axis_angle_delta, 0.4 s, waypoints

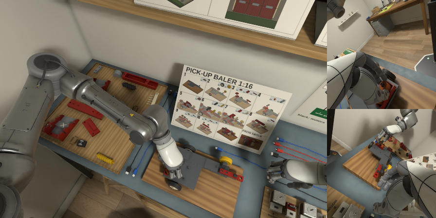R 633 -250 148, 0 1 -100, -23 97 1, 40, tips 14 23 134, 25 79 135, 6 79 135, -11 79 131. L 446 88 101, -4 -2 -100, 27 96 -3, 21, tips 15 -32 134, 26 -68 136, 7 -69 135, -11 -46 60. Base. Camera 274 -42 852, 42 35 -84, 61 -79 -2

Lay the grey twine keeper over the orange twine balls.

right position: 0.0 0.0 0.0; rotation: -0.98 -0.18 -0.03 0.1; gripper: 4.0; thumb: 0.0 0.0 -0.1; index: 0.0 0.0 -0.1; middle: 0.0 0.1 0.0; ring: 0.0 0.0 0.0
left position: 0.0 0.0 0.0; gripper: 3.5; thumb: -0.1 0.6 0.0; index: 0.0 -0.9 0.0; middle: 0.0 -0.8 0.0; ring: 0.0 0.2 0.7
base: 0.0 0.0 0.0
